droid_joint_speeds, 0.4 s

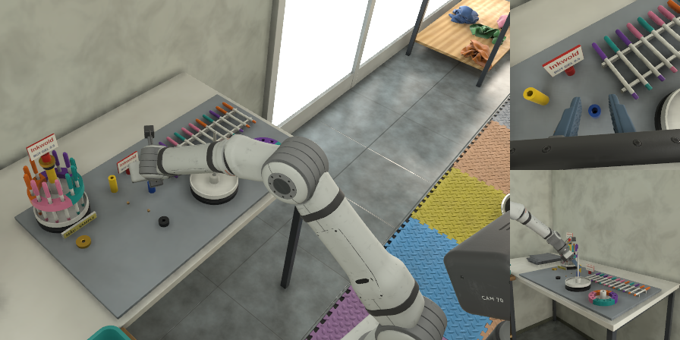R joints -18 42 80 -47 34 73, 791 145 83, 60 -23 -77, -34 -94 1, 36. Torso joints 341. Base. Camera -59 576 1033, 51 -49 -70, -64 -76 6

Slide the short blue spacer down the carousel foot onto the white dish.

[0.01, 0.06, 0.07, -0.16, -0.15, 0.20, 0.67, 0.000, 0.000, 0.000, 0.000]
